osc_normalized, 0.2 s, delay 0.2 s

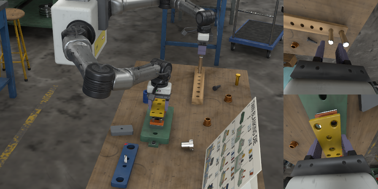R 409 -301 101, 1 0 -100, -100 0 -1, 56. L 570 191 160, 0 0 -100, 0 100 0, 34. Base. Camera 547 -1825 1003, -12 87 -49, 99 15 3

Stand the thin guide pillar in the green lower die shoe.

[0.007, 0.003, -0.056, -0.001, 0.020, 0.000, 0.02, 0.002, 0.005, -0.095, 0.010, -0.009, 0.000, 0.29, 0.000, 0.000, 0.000]
